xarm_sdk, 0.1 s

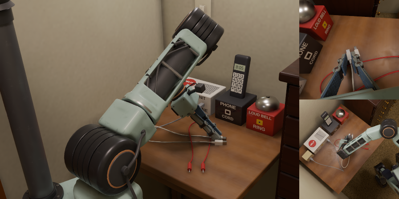R 505 307 25, 48 -41 -77, -65 -76 0, 15. Camera -122 -553 707, 37 81 -46, 89 -45 -7
arm.set_servo_cartesian([505.4, 307.4, 25.2, -179.8, -39.2, -40.6])
arm.set_gripper_position(91)

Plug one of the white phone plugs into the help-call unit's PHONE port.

arm.set_servo_cartesian([505.5, 307.4, 24.3, -180.0, -38.7, -41.0])
arm.set_gripper_position(49)
